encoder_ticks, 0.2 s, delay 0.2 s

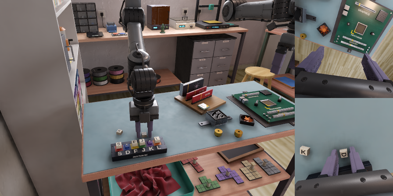R joints 3 3 18 71 -6 -75 7, 413 -374 15, 0 0 -100, 34 94 0, 30. L joints 18 -4 -12 85 1 -103 12, 524 139 217, 0 0 -100, 0 100 0, 94. Torso joints 702. Base. Camera 908 -599 472, -78 38 -50, 43 90 0
2084,2078,2256,2855,1978,1199,2129,30,2255,2005,1908,3013,2062,872,2181,94,702,0,0,2048

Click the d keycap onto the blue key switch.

2085,2078,2256,2856,1978,1198,2129,0,2255,2005,1908,3013,2062,872,2181,94,702,0,0,2048
